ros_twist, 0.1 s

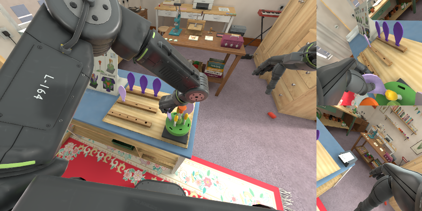R 476 -310 331, 0 0 -100, 100 0 0, 81, tips 13 -10 103, 18 89 104, 3 90 105, -11 90 102, -24 88 86. L 433 -1 169, 0 -8 -100, -26 -96 8, 2, tips 11 -32 104, 20 -47 105, 3 -46 106, -9 -36 47, -18 -35 43. Base. Head 7 52. Camera 128 7 588, 61 8 -79, 12 -99 0

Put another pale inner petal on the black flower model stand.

right_twist: {linear: {x: 0.000, y: 0.000, z: 0.000}, angular: {x: 0.00, y: 0.00, z: 0.00}}
right_gripper: {position: 0.081}
right_thumb: {thumb_x: 0.000, thumb_y: 0.000, thumb_z: 0.000}
right_index: {index_x: 0.000, index_y: 0.000, index_z: 0.000}
right_middle: {middle_x: 0.000, middle_y: 0.000, middle_z: 0.000}
right_ring: {ring_x: 0.000, ring_y: 0.000, ring_z: 0.000}
right_little: {little_x: 0.000, little_y: 0.000, little_z: 0.000}
left_twist: {linear: {x: -0.001, y: 0.004, z: 0.049}, angular: {x: 0.00, y: 0.00, z: 0.00}}
left_gripper: {position: 0.008}
left_thumb: {thumb_x: 0.004, thumb_y: 0.029, thumb_z: 0.001}
left_index: {index_x: 0.000, index_y: -0.020, index_z: 0.002}
left_middle: {middle_x: 0.001, middle_y: -0.033, middle_z: 0.000}
left_ring: {ring_x: 0.002, ring_y: 0.003, ring_z: 0.012}
left_little: {little_x: -0.002, little_y: 0.005, little_z: 0.015}
cmd_vel: {linear: {x: 0.000, y: 0.000}, angular: {z: 0.00}}
head: {pan: 0.00, tilt: 0.00}
